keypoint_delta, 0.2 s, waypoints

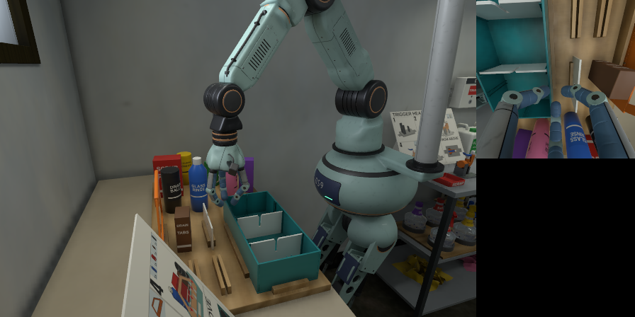R -32 325 608, 0 100 -1, -96 1 27, 22, tips 0 -19 147, 16 10 147, -17 10 146. Base. Camera 455, 0 33 94, 100 0 0

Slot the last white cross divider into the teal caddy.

R452506499506500521494500483t500500500i500500500m500500500 B500500500
